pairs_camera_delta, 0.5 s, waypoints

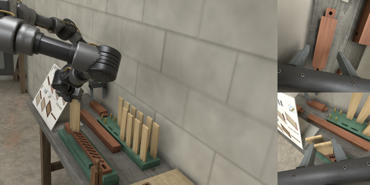R -306 38 1344, 8 42 90, 97 16 -16, 41. L -268 35 1815, -1 98 21, -84 11 -54, 72. Base. Camera 790, 10 -93 -35

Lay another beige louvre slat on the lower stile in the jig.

R: position x=+0 y=+2 z=+1 rotation rx=-0.4 ry=-0.1 rz=+0.3 grip=+15 | L: position x=+0 y=+0 z=+1
